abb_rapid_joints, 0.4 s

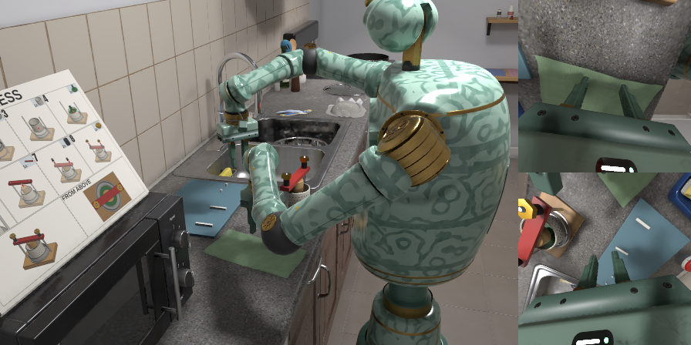R joints 105 37 -107 96 127 -95 -43, 485 -188 185, 0 0 -100, 78 62 0, 25. L joints 53 2 -68 90 96 -133 15, 386 -37 45, 0 1 -100, -95 30 0, 56. Torso joints 429. Base. Camera 128 1126 726, 20 -90 -39, -98 -21 -4
T_ROB_R: MoveAbsJ [105.2,37.3,-106.8,95.9,127.1,-95.3,-43.4], vmax, fine, tool0;
T_ROB_R: g_MoveTo 25.5;
T_ROB_L: MoveAbsJ [52.6,2.4,-68.2,90.0,96.5,-132.9,15.0], vmax, fine, tool0;
T_ROB_L: g_MoveTo 55.8;
Set_torso [429.2];
Set_base [0.0,0.0,0.0];

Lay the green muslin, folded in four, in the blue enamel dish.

T_ROB_L: MoveAbsJ [50.9,2.4,-68.1,89.1,92.9,-130.9,11.1], vmax, fine, tool0;
T_ROB_L: g_MoveTo 58.8;
Set_base [0.0,-0.1,0.0];
